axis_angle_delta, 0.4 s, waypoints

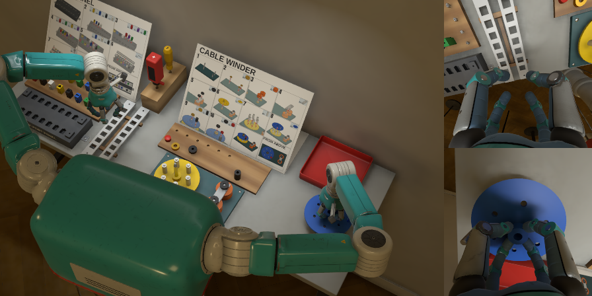R 406 -447 61, -1 -1 -100, 57 82 -1, 23, tips 0 -19 122, 19 0 122, 0 18 122, -18 0 122. L 406 303 185, 0 0 -100, 38 -92 0, 37, tips 0 25 123, 26 0 123, 0 -25 123, -26 0 123. Base. Camera -544 -460 1675, 53 21 -82, 37 -93 1

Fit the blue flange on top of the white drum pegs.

right position: -0.9 8.7 2.8; rotation: -0.02 0.01 -1.00 6.6; gripper: 0.8; thumb: 0.0 1.1 -0.6; index: -1.7 0.0 -0.9; middle: 0.0 -1.5 -0.8; ring: 1.7 0.0 -0.9
left position: 0.0 0.0 0.0; gripper: 3.8; thumb: 0.0 0.0 0.0; index: 0.0 0.0 0.0; middle: 0.0 0.0 0.0; ring: 0.1 0.0 0.0
base: 0.0 0.0 0.0
